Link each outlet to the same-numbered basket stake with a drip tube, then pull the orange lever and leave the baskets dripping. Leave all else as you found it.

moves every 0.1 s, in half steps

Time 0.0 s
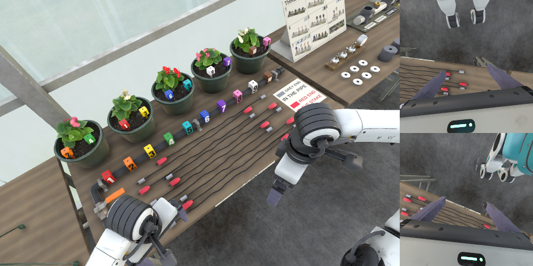C556 R541651307500600500438500421128e615597304 L460664272500600500438500421128e434607202

hold
R500494500 L500494500
R500480500e500482500 L500480500e500482500
R500464500e500464500 L500464500e500464500
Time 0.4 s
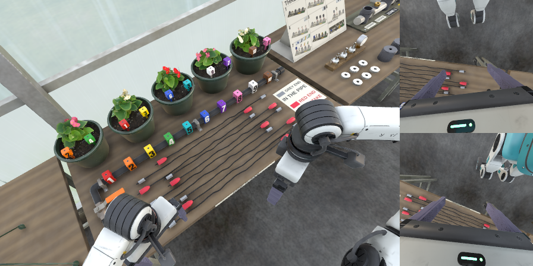C556 R541647307500600500438500421128e615595304 L460660272500600500438500421128e434605202

R500454500e500454500 L500454500e500456500
R500454500e499454498 L500454500e500456500
R500460500e500458500 L500460500e500458500
R500472500e502468503 L500472500e497466499
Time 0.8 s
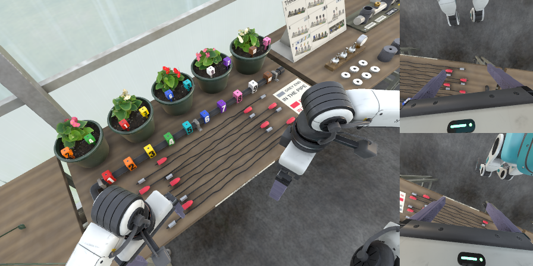C556 R541638307500600500438500421128e615585304 L460651272500600500438500421128e435596202

hold
hold
hold
hold
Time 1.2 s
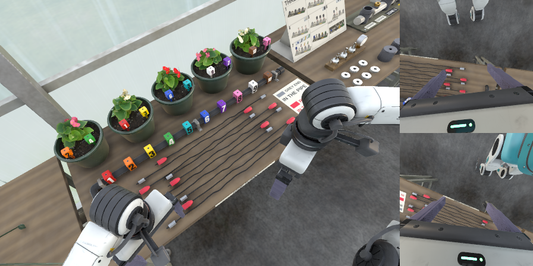C556 R541637307500600500438500421128e615583304 L460651272500600500438500421128e434594202

hold
B500500499
B499500495
B498500486
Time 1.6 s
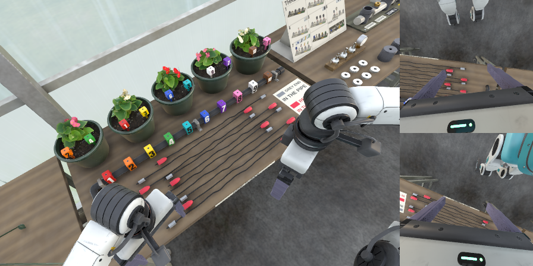C556 R542637307500600500438500422128e616583303 L461651273500600500438500422128e434594203

B496500476
B495500467
L503500501 B493500459
R502500499 B492500451
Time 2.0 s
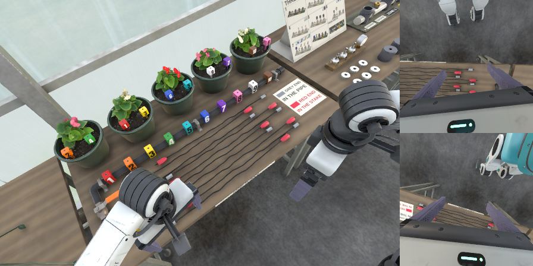C556 R554637305500600500431500428128e628583294 L470650279500600500431500428128e437594212

B491501444
B490501438
R502498499 B489501432
L501498502 B488501428
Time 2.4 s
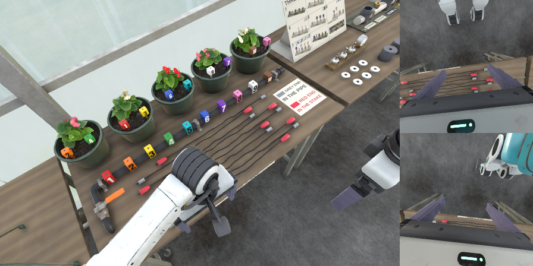C556 R578637297500600500418500442128e648584273 L490651287500600500418500442128e445594228

L503498501 B488501424
B488501422
R500500500 B487501420
B487501420
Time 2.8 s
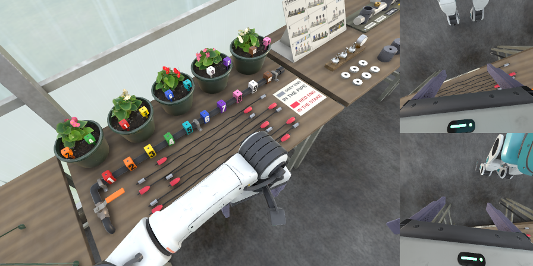C556 R608637279500600500406500466128e667584241 L521650293500600500406500466128e459594246

B487501421
B488500423
B488500427
B489501431
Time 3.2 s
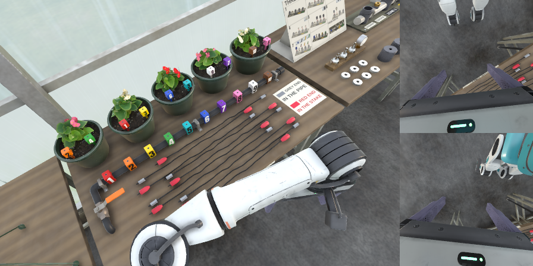C556 R629637257500600500401500489128e678584206 L548650291500600500401500489128e477594260

B490501436
B491501441
B492500448
B493500456
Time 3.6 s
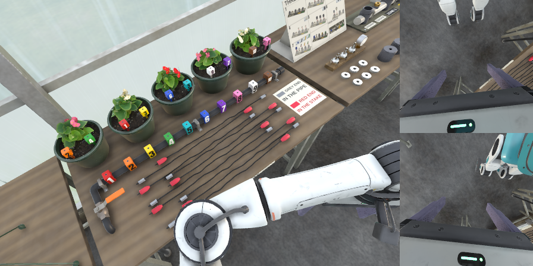C556 R641637238500600500400500506128e680584178 L567650286500600500400500506128e493594267

R498500501 L498500501 B494500465
B495500474
B497500482
R499500503 L498500501 B499500491
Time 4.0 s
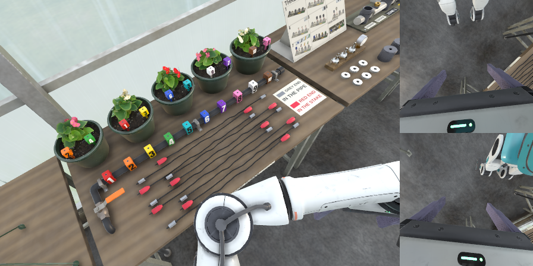C556 R645637230500600500401500514128e680583165 L574650283500600500401500514128e501594270

B503500500
B511500506
B521500510
B531501514
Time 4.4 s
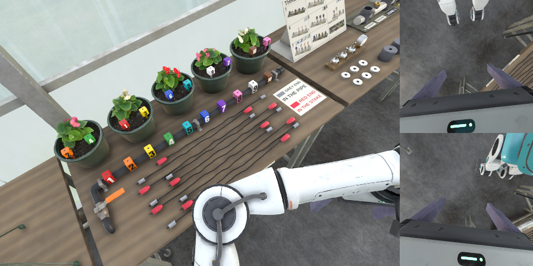C556 R644637238500600500401500511128e680583171 L573650289500600500401500511128e500593274

B539501518
B547501522
L498502501 B554501525
B559501528
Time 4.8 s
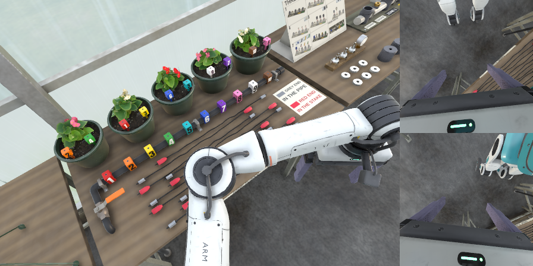C556 R642637266500600500400500504128e682583200 L567650312500600500400500504128e495594290

B563502530
B566502531
R498500501 B568502531
B567502531
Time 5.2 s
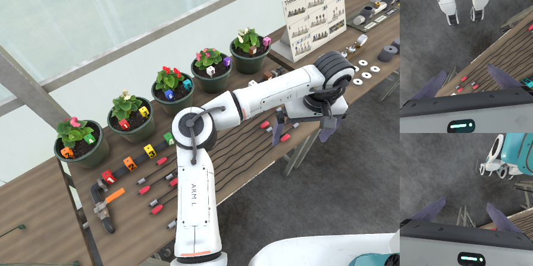C556 R636637299500600500400500496128e682583241 L557650339500600500400500496128e487594314

B565502531
B562502529
B557501527
B552501524
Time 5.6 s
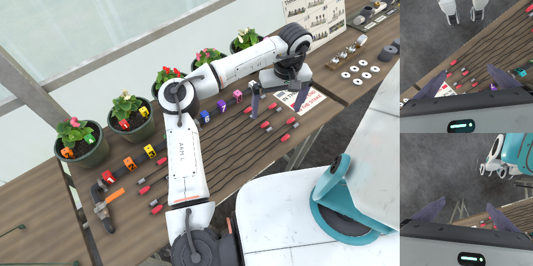C556 R626637338500600500401500486128e678583280 L544651370500600500401500486128e478594335

B545501521
B537501517
R501498497 B527500513
B518500509
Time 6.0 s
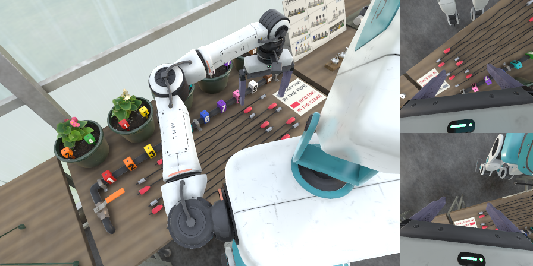C556 R620637356500600500402500482128e674583304 L536651383500600500402500482128e471594348

B509500505
hold
hold
hold
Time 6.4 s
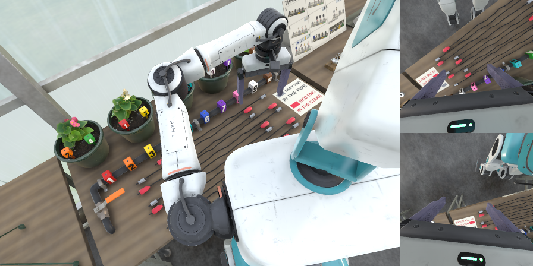C556 R619637358500600500402500481128e673583307 L535650385500600500402500481128e470594349

L501500502
hold
hold
hold
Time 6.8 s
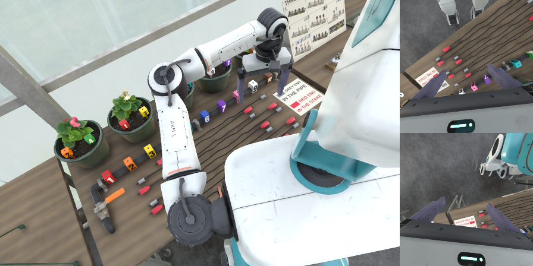C556 R619637358500600500402500481128e673583307 L535650385500600500402500481128e470594349

hold
hold
R503502501501504502500
R504504502500506504500
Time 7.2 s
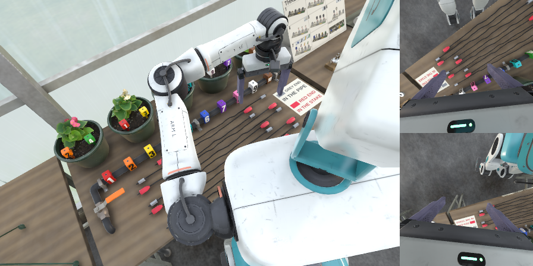C556 R620637358499600500402499483128e673584307 L535650385500600500402500481128e470594349

R505506504501508506500
R505508504500510507500e509520492
R506510503500512507500
R506510506501514509500
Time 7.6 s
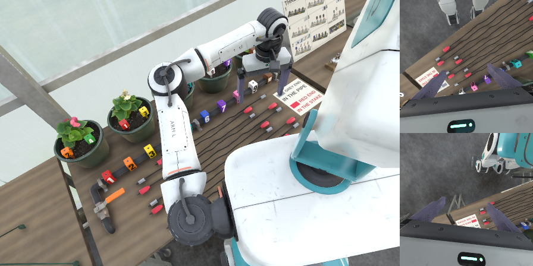C556 R621639359494600501401494489128e676589306 L535650385500600500402500481128e470594349

R502512508500514512500
R499516510498514513500e514544504
R494518510498514513500e512548509
R491520512498512513500e509550516
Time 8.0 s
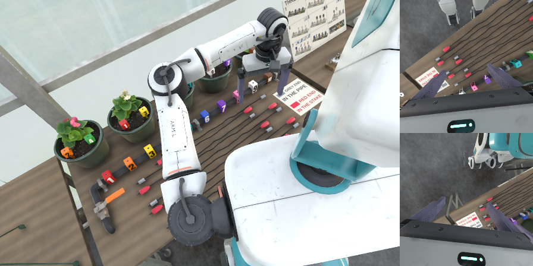C556 R620643361483599501401483502128e678598307 L535650385500600500402500481128e470594349

R485522514497510511500e508550521
R480522517497510511500e504550527
R475520517496508509500e501546534
R471518517495506507500e496538544
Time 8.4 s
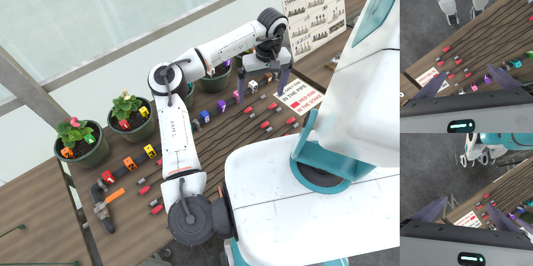C556 R615647365475597500403476509128e679609313 L535650385500600500402500481128e470594349

R467516519496504505500e492534549
R464514521e488530551
R463512519499500498500e485518553 Le499498498
R463508519498500497500e483508554
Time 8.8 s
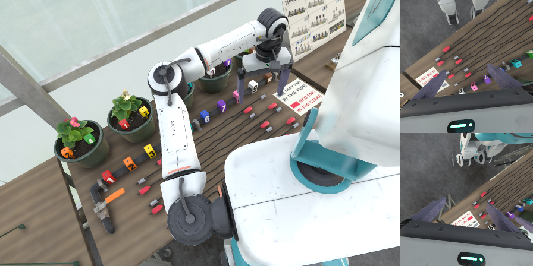C556 R608651369475597498404475510128e677615323 L535651385500600500402500481128e470593349

R462502522500500493500e477496560 Le502498499
R466504522501500490500e476488554 Le502498499
R473502521503500489500e476484546 Le500502500
R478498518504500486500e476474542
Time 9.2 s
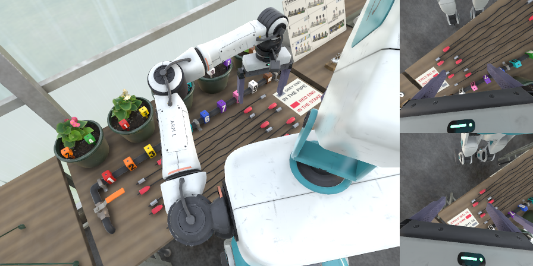C556 R601651373481598499402481510128e672614336 L535650385500600500402500481128e470593349

R482496517505502485500e477472536
R487494517507502484500e479470531
R491494517507502484500e480468525
R494492517508504486500e479472524
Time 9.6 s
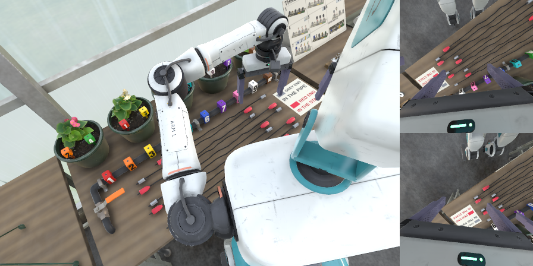C556 R598650378495600504401494511128e666607343 L535650385500600500402500481128e470593349

R497492515506504487500e482470517
R500494512505502488500e485472514
R502494511506502490500e487478510
R502494508505502493500e491482505
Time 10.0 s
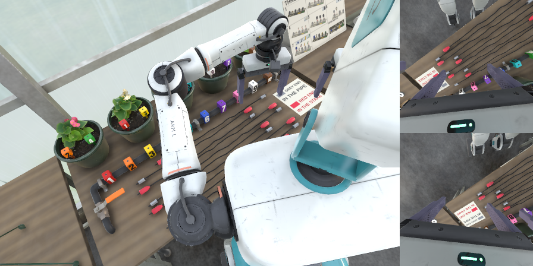C556 R598648380504600508401503514128e663601347 L535650385500600500402500481128e470593349

R501496506504502495500e491488505
R500498504502502496500e497492502
hold
R500498500
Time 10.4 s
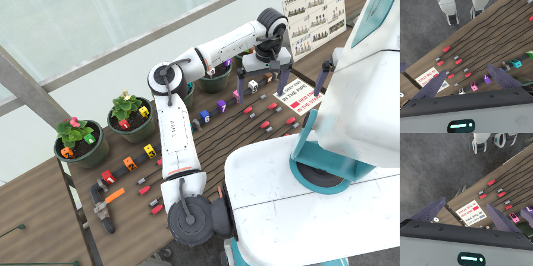C556 R598648381506599509401505515128e662599347 L535650385500600500402500481128e470593349

hold
hold
R492504510500504500460 L484502496501492502460
R482508520503508501460 L465506488502482503460
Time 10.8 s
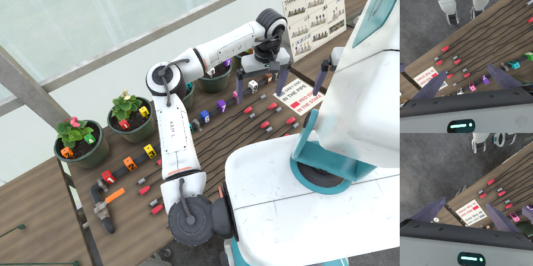C556 R597648382506599509402504517128e661599348 L533651384499600501403499476128e469593349

R470510529504510500460 L446510483501472506460
R465512535503512498500 L434512478501466506500
R465516539505514497460 L430512479502462508500
R465518539506514499460 L429514477502462508460
